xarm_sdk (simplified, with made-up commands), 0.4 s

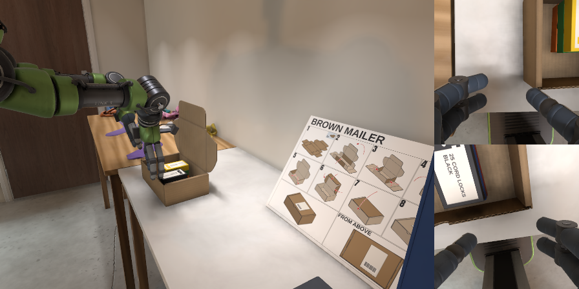R 414 -62 893, -1 -9 -100, -8 -99 9, 62, tips 0 -40 145, 12 39 146, -12 39 146. L 438 182 901, 23 -13 -97, -11 -99 10, 40, tips 0 29 145, 12 -28 147, -12 -28 147. Base. Camera 195 -787 1222, 49 81 -32, 85 -52 -1
right.set_servo_cartesian([413.9, -62.0, 892.7, 175.1, 0.1, -4.8])
right.set_gripper_position(415)
right.move_thumb(0.0, -39.9, 145.3)
right.move_index(11.5, 38.8, 146.4)
right.move_middle(-11.5, 38.9, 146.4)
left.set_servo_cartesian([437.7, 181.5, 901.4, 173.9, -13.8, -5.2])
left.set_gripper_position(269)
left.move_thumb(0.0, 29.2, 145.2)
left.move_index(11.5, -27.6, 146.6)
left.move_middle(-11.5, -27.9, 146.7)
base.move(0.0, 0.0, 0.0)

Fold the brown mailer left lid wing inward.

right.set_servo_cartesian([440.8, -80.7, 885.9, 178.2, -23.9, -1.8])
right.set_gripper_position(256)
right.move_thumb(0.0, -29.3, 145.4)
right.move_index(11.5, 28.5, 146.5)
right.move_middle(-11.5, 28.6, 146.5)
left.set_servo_cartesian([507.9, 184.4, 918.5, 179.4, -35.5, -17.5])
left.set_gripper_position(349)
left.move_thumb(0.0, 35.2, 145.2)
left.move_index(11.5, -33.6, 146.6)
left.move_middle(-11.5, -33.9, 146.7)
base.move(-0.1, 0.0, 0.0)
